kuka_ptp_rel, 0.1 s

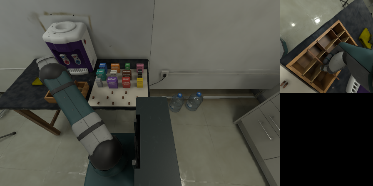R joints 49 59 59 58 -53, 453 -483 839, -57 -8 -82, 82 3 -57, 1, tips 14 30 125, 19 46 116, 5 46 114. Torso joints 588. Base. Head -90 52. Camera -60 98 1533, 0 -61 -79, -100 0 0

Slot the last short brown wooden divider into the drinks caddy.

GRIP(0.0)
